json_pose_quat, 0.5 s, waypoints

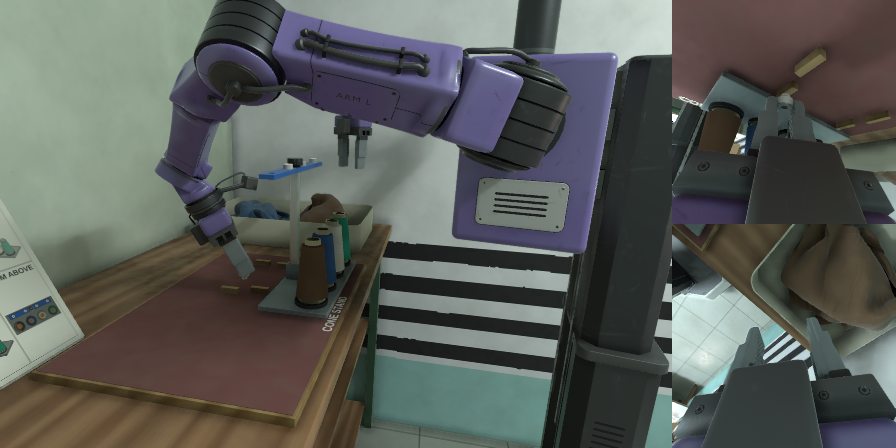R 457 -309 236, 0 0 -100, 91 -41 0, 50. L 504 124 73, -36 -30 -88, 65 -76 0, 16. Base. Camera 62 762 341, 37 -90 -23, -92 -38 3
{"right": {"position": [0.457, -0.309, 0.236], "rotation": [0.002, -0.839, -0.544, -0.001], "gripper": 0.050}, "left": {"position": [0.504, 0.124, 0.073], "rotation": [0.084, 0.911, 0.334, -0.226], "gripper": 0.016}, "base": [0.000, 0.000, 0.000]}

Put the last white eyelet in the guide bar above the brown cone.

{"left": {"position": [0.537, 0.134, 0.229], "rotation": [0.084, 0.911, 0.334, -0.227], "gripper": 0.010}}
